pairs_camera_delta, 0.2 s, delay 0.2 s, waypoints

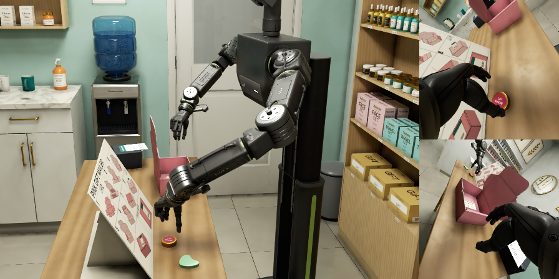R -124 -10 2028, -10 99 8, -37 4 -93, 49, tips 13 8 105, 20 70 105, 6 70 105, -8 33 56, -18 33 50. L -115 253 1439, 0 95 32, 57 26 -78, 71, tips 13 3 105, 20 -81 105, 5 -81 105, -8 -34 55, -18 -33 50. Base. Camera 768, 1 -95 -32

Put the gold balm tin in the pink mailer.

R: position x=+0 y=+0 z=+0 grip=-1 thumb thumb_x=+0 thumb_y=+0 thumb_z=+0 index index_x=+0 index_y=+0 index_z=+0 middle middle_x=+0 middle_y=+0 middle_z=+0 ring ring_x=+0 ring_y=+0 ring_z=+0 little little_x=+0 little_y=+0 little_z=+0 | L: position x=-3 y=+4 z=-7 rotation rx=-0.3 ry=-0.9 rz=+0.5 grip=-1 thumb thumb_x=+0 thumb_y=+0 thumb_z=+0 index index_x=+0 index_y=+0 index_z=+0 middle middle_x=+0 middle_y=+0 middle_z=+0 ring ring_x=+0 ring_y=+0 ring_z=+0 little little_x=+0 little_y=+0 little_z=-1 | base forward=+0 left=+0 turn_left=+0.0
